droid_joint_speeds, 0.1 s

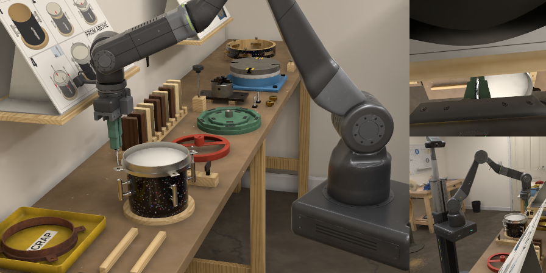R joints -42 42 70 0 68 20, 526 328 1040, 0 0 -100, 37 -93 0, 4. Torso joints 509. Base. Camera -594 1350 1618, 60 -72 -36, -78 -63 -3

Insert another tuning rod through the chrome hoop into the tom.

[-0.01, 0.01, 0.07, 0.00, -0.08, 0.01, 1.00, 0.000, 0.000, 0.000, 0.00]
